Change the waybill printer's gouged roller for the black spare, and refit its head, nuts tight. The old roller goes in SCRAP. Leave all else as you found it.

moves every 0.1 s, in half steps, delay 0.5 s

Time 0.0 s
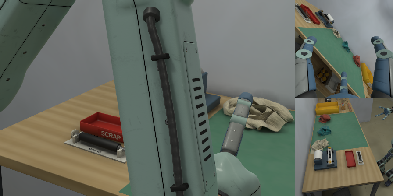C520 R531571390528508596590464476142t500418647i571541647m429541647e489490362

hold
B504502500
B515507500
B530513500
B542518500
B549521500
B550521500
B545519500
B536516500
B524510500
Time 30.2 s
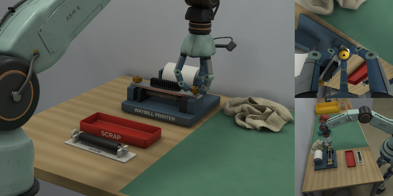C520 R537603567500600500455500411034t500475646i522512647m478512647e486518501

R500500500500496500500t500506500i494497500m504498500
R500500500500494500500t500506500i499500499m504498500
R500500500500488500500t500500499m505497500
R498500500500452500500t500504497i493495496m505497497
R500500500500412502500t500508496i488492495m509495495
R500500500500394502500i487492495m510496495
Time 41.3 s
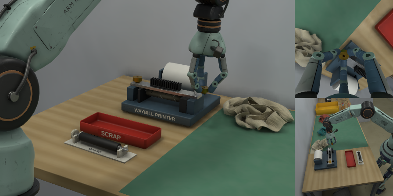C520 R543602553500600500415500553021t500482647i516509646m483509646e487510494

R509544471498598499500
R506540482500582498500
R502532493500564498500
R500528498500536498500
R500524500500512500500
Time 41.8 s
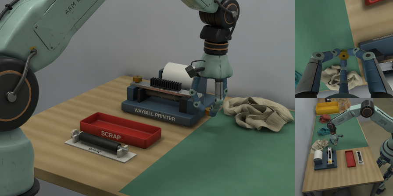C520 R546612544500600500486500599021t500482647i516509646m483509646e489510492

R500514500
hold
hold
Rt500509496i491495496m510493495
R500498500t500503499i497498499m503498499
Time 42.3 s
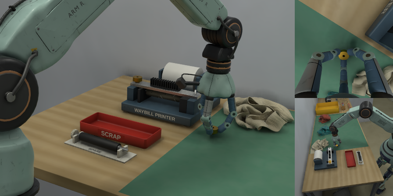C520 R548622539500600500551500586021t500482647i516509646m483509646e492513492

Rt500499500i501501500m499500500
R500494500t500497500i503501500m497501500
R500486500t500495500i504502500m496502500
R499474502500506500500t500493500i506503500m495503500
R490454511500536498500t500495500i504503500
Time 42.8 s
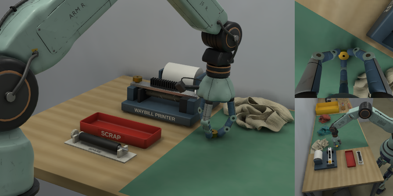C520 R548624539500600500552500585021t500482647i516509646m483509646e493514492

R479436522500570498500m498502500
R464428538500590498500
R452430549500596498500
R446438556500600498500
R441446562500602500500
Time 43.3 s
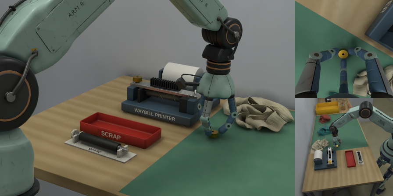C520 R547620540500600500556500583034t500475647i521512646m478512647e491511491

R436460565500600500500
R432470568500600498500
R429478571500600498500
R431486570500600498500
R429492573500602498500
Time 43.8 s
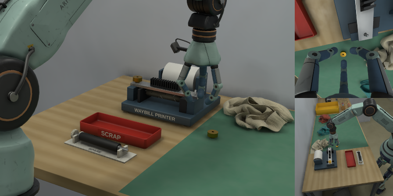C520 R535601552500600500599500510037t500473647i523513646m477513647e481505493

R427498573502602500500
R427502573501598498500
R432502568500594498500
R447500552500574500500
R463500536502552500500
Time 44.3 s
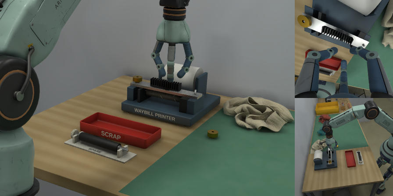C520 R518594569500600500574500432037t500473647i523513646m477513647e475507499

R482500519502528500500
R495500505
hold
R500500500500500500500
hold
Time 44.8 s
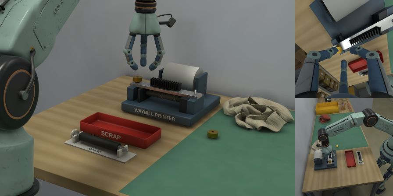C520 R500594587500600499497499400037t500473647i523513646m477513647e468515508

hold
hold
hold
R500502500
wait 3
R500516498
R497532497
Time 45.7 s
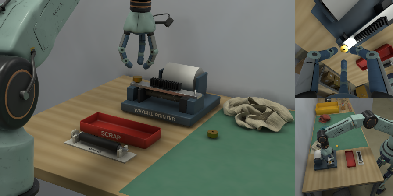C520 R498594589500600500484500401037t500473647i523513646m477513647e467517510

R497536497
R498532499
R498526499
R498522499
R500512500
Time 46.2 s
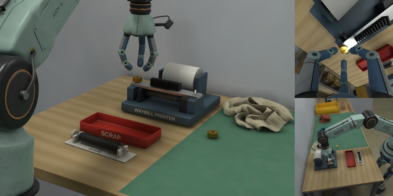C520 R497597589500600500484500401037t500473647i523513646m477513647e467517510

hold
hold
R500500500500498500500t500506500i497498501m505497500
hold
R500500500500496500500t500506500i496498500
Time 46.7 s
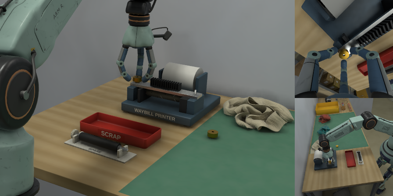C520 R497604589500600500484500401037t500473647i522513646m477513647e467518511

Rt500506500i495497500m505497500
R500500500500496500500t500506500i495497500m505497500
R500500500500488500500t500501500i495497500m502499500
R500500500500450502500t500506497i492495496m508496496
R500502500500412502500t500513493i485491491m515491491
R500500500500394502500t500516492i483488489m518490489
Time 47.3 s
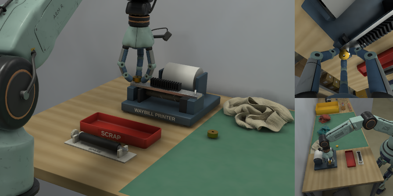C520 R497604589500600500486500401027t500480647i519511647m481511647e468519511

R500498500499390502500t500516492i483487489m519489489
R500498500499392502500t500516492i482486488m520489488
R500498500500392502500
R500498500500390502500i483486488
R500498500500392502500
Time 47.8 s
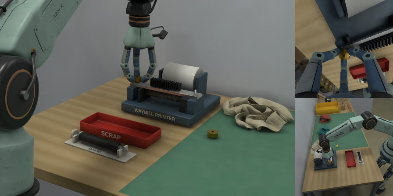C520 R497604589500600500522500403022t500482647i516511647m483509647e468519511

R500498500500392502500
R500498500499390502500
R500498500499388502500
R500498500500388502500
R500498500500390502500
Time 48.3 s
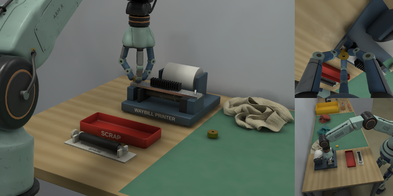C520 R497605589500600500598500479021t500482647i515510646m484509646e468519511

R500498500499390502500
R500498500499390502500
R500498500500390502500i483486489m518488489
R500498500500390502500
R500498500500392502500
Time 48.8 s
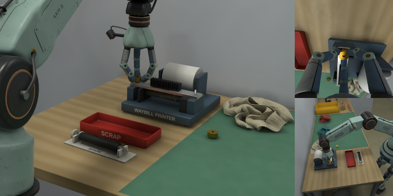C520 R497604589500600500567500574021t500482647i515510646m484509646e468519511

R500498500499390502500
R500498500499390502500
R500498500500390502500
R500498500500388502500
R500498500500388502500
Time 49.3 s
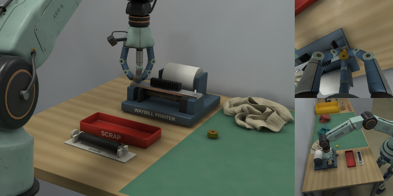C520 R497604589500600500481500598021t500482647i516510646m484509646e468519511

R500498500500392502500
R500498500500390502500t500517491i484485488
R500498500500390502500
R500498502500390502500
R500498502500396502500
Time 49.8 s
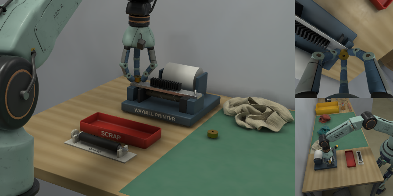C520 R497604589500600500403500523021t500481647i516510646m484509646e468519511

R500498500500438500500
R500498500500478500500
Ri482485489m516486490
hold
Rt500513494i486489492m512489492
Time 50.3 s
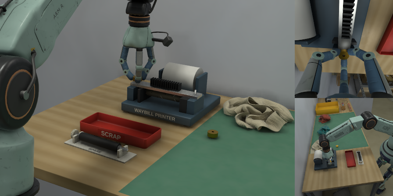C520 R497604589500600500424500435021t500482646i517509646m485510646e468519511

Rt500504499i495496498m505496498
R500498502500510500500t500499500i501500500m499501500
R500498502500548498500t500497500i503501500m497502500
R500500500500588498500t500495499i504502499m496502499
R500500500500608498500t500494499i504503499m495501499
R500500500500610498500t500496500i503502500m496501500
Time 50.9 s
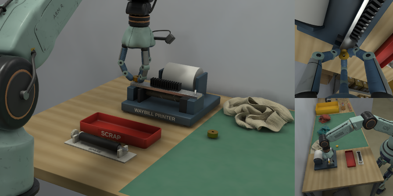C520 R497604589500600500445500416021t500482646i517509646m485510646e468518511

R500500500500608498500
R500500500500610498500
R500500500500610498500
R500500500501612498500
R500500500501610498500
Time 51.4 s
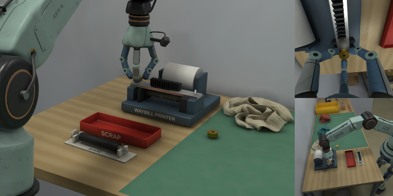C520 R497604589500600500405500469033t500475646i522512646m480512646e468519511

R500500500500612498500
R500500500500610498500
R500500500500610498500
R500500500501608498500
R500500500501610498500
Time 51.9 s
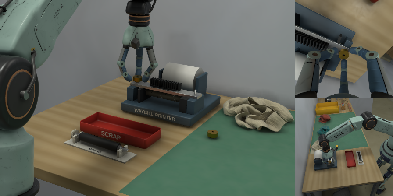C520 R497604589500600500425500566035t500474646i522512647m479513646e467519511

R500500500500610500500
R500500500500610500500
R502500500500610498500
R500500500500612498500
R500500500501612498500
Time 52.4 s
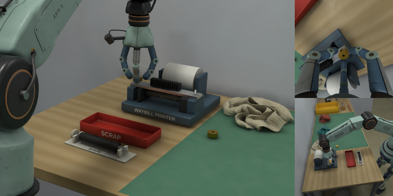C520 R497604589500600500529500596035t500474646i522512647m478513646e467519511

R500500500501608498500
R500500500500608498500
R500500500500610498500
R500500500500610498500
R500500500500610498500
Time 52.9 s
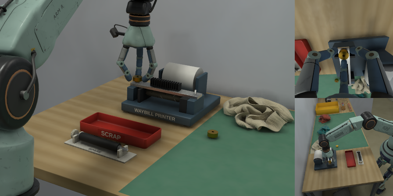C520 R497604589500600500598500522035t500474646i522512647m478513646e468519511

R500500500500608498500
R500500500500610498500
R500500500500610498500
R500500500499604496500
R500500500500564498500
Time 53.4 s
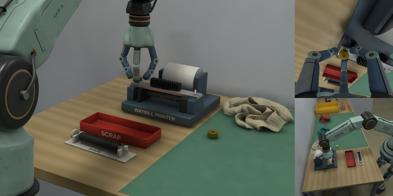C520 R497604589499600500576500435035t500474646i522512647m478513646e468519511

hold
R500500500500504500500
hold
hold
R500500500500498500500t500505500i496498500m503498500
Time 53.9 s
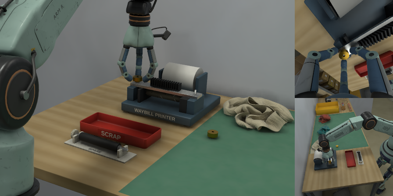C520 R497604589500600500486500401035t500474646i522512647m478513646e468519511

R500500498500496500500
R500500498500496500500t500505500i495498500
R500500500500496500500t500505500i495498500m503498500
R500500500500496500500t500499500i496498500m503498501
R500500500500488500500t500499500i498499500m503498501
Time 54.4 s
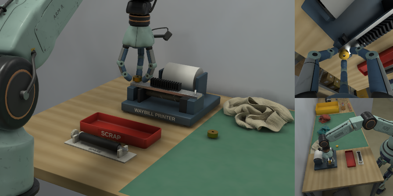C520 R497604589500600500484500401035t500475646i522512647m479513646e468519511

R500500500500452500500t500502499m501500500
R500500500500412502500t500507498i493496497m505497497
R500500500500394502500t500510496i489493494m510495494
R500500500500390502500t500512495i486490492m514493493
R500500500500388502500
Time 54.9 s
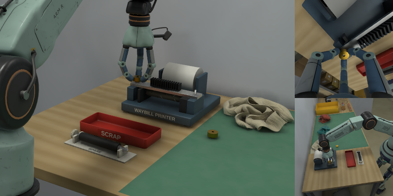C520 R497604589500600500489500401025t500479647i517510647m482510647e468519511

R500498500500390502500
R500498500499392502500i488489493
R500498500499390502500
R500498500500390502500
R500498500500388502500
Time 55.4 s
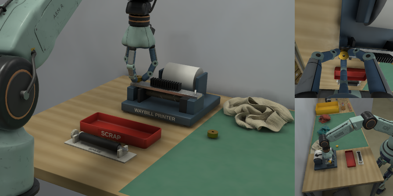C520 R497604589500600500568500427021t500481646i515511646m483509646e467518511

R500498500499390502500
R500498500499390502500
R500498500500390502500
R500498498500390502500
R500498498499390502500
